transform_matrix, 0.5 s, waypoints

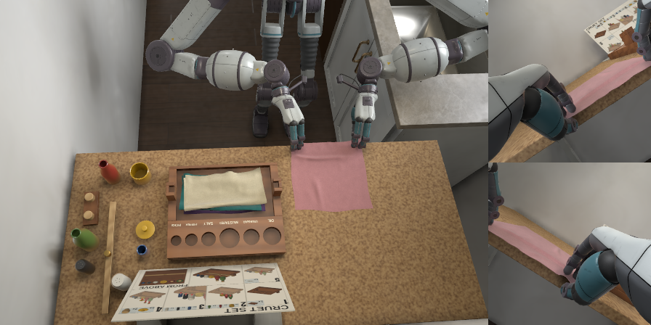R 606 -67 6, 60 12 -79, 78 13 61, 18, tips 21 40 153, 30 77 154, 6 79 155. L 600 152 6, 61 -8 -79, -78 11 -62, 13, tips 22 -44 153, 30 -76 155, 6 -79 155. Base. Camera 1214 -303 1214, -40 4 -91, 3 100 3
right matrix: -0.173 0.780 0.601 0.606 0.985 0.128 0.117 -0.067 0.014 0.612 -0.790 0.006; gripper: 0.018; thumb: 0.021 0.040 0.153; index: 0.030 0.077 0.154; middle: 0.006 0.079 0.155
left matrix: -0.133 -0.779 0.613 0.600 -0.991 0.108 -0.078 0.152 -0.005 -0.618 -0.786 0.006; gripper: 0.013; thumb: 0.022 -0.044 0.153; index: 0.030 -0.076 0.155; middle: 0.006 -0.079 0.155
base: 0.000 0.000 0.000

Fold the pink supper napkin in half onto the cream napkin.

right matrix: -0.171 0.787 0.593 0.602 0.985 0.126 0.116 -0.068 0.017 0.604 -0.797 0.005; gripper: 0.007; thumb: 0.022 0.048 0.153; index: 0.030 0.070 0.155
left matrix: -0.133 -0.787 0.602 0.595 -0.991 0.108 -0.078 0.152 -0.004 -0.607 -0.794 0.003; gripper: 0.002; thumb: 0.022 -0.047 0.151; index: 0.030 -0.072 0.153; middle: 0.006 -0.074 0.153
